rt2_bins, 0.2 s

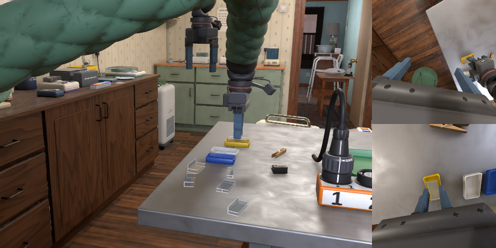R 836 -198 36, 0 0 -100, -79 -62 0, 24. L 852 0 210, 0 0 -100, 0 -100 0, 110. Camera 115 -923 300, 58 78 -23, 81 -59 1

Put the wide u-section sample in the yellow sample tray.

0 128 128 123 128 128 128 217 128 128 128 128 128 128 0
